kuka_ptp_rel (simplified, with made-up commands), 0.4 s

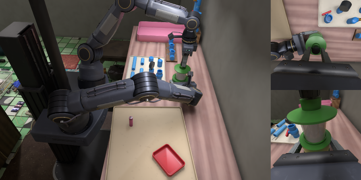R joints -12 75 6 57 51 60 64, 568 176 867, -16 91 -38, 99 17 0, 89. L joints -15 39 -8 64 -15 80 8, 569 174 1002, 0 0 -100, 6 100 0, 35. Torso joints 462. Base. Camera 397 -686 1587, -7 73 -68, 100 10 0

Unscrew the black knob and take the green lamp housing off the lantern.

R: GRIP(78.8)
L: PTP_REL {A1 5.12, A2 -0.12, A3 9.39, A4 0.07, A5 -5.80, A6 1.06, A7 -44.27}
